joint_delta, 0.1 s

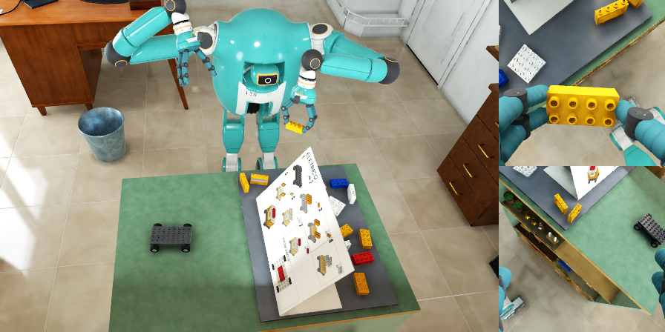R joints 45 84 32 141 -68 101 -69, 306 -261 1193, 57 29 -77, 68 -69 25, 126, tips 0 -75 146, 12 74 147, -12 74 147. L joints 96 57 -56 125 -92 93 -39, 410 82 1058, 28 -12 -95, -60 -80 -8, 57, tips 0 38 145, 12 -37 146, -12 -37 146. Torso joints 468. Base. Camera 1380 -270 1964, -65 13 -75, 11 99 8

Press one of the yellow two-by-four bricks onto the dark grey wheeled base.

L500499500498501501498486t500470492i500525495m500524494
